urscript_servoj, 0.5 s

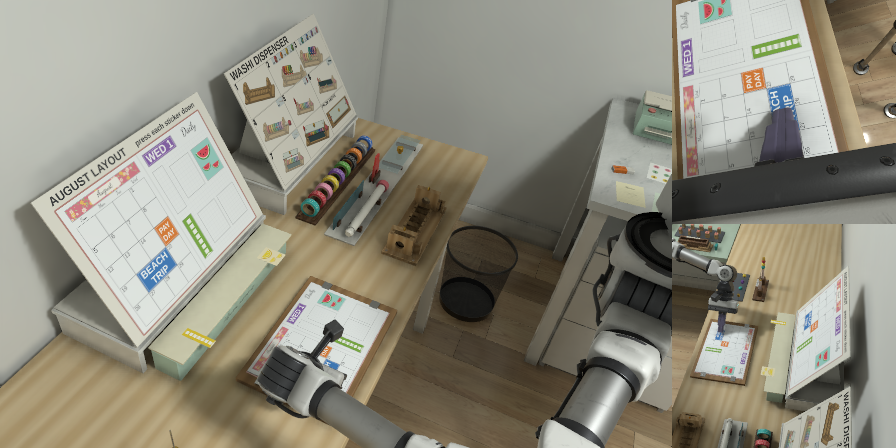R joints -66 82 99 96 61 75 83, 696 22 31, -19 -58 -79, -95 30 0, 0. Torso joints 613. Camera 645 632 908, 6 -76 -65, -99 -14 7
servoj([-1.1479, 1.4384, 1.7227, 1.6830, 1.0578, 1.3167, 1.4572])
rq_move(255)
set_torso([0.613])

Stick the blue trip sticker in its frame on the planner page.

servoj([-1.1304, 1.4439, 1.7275, 1.7681, 1.0803, 1.2603, 1.3665])
